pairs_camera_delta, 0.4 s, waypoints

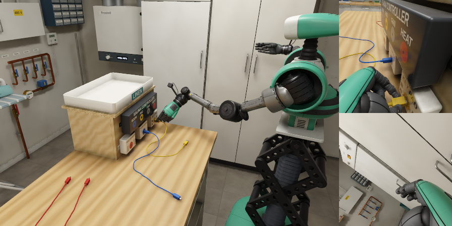R 614 -451 1583, -100 1 -2, -3 -41 91, 96, tips 15 -12 123, 21 106 124, 4 106 125, -13 107 122, -28 104 102. L -65 37 1345, -63 61 48, 30 -38 88, 1, tips 12 -38 122, 15 -62 125, 7 -45 63, -11 -43 56, -22 -42 51. Base. Camera 1540, 1 -90 -43

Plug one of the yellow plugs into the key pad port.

R: position x=-2 y=+0 z=+2 rotation rx=-0.1 ry=+0.0 rz=-0.1 | L: position x=-6 y=-1 z=+5 rotation rx=+0.1 ry=+0.4 rz=+0.3 grip=-1 thumb thumb_x=+6 thumb_y=-22 thumb_z=-9 index index_x=+5 index_y=+26 index_z=-11 middle middle_x=+0 middle_y=+0 middle_z=+0 ring ring_x=+0 ring_y=+0 ring_z=+0 little little_x=+0 little_y=+0 little_z=+0 | base forward=+0 left=+0 turn_left=+0.0
